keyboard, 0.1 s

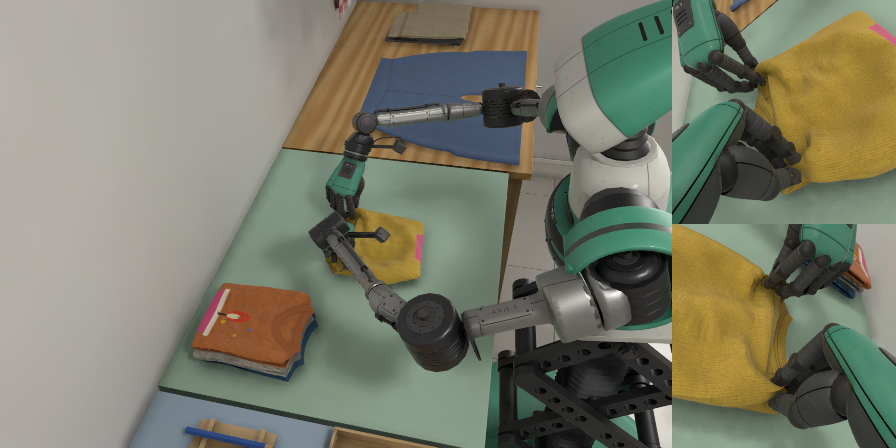R -20 1028 1128, 0 100 0, -49 -1 -87, 0, tips 15 37 125, 21 51 126, 4 49 126, -12 47 122, -28 49 109. L -34 1030 973, 0 100 1, -10 1 -99, 0, tips 16 -37 126, 24 -51 126, 5 -52 126, -13 -47 122, -28 -49 109. Base. Camera 1067, -4 68 73, 100 6 0

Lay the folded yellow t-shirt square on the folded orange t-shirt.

R> a3 f1 q1 L> a2 f1 w1 q1 x1
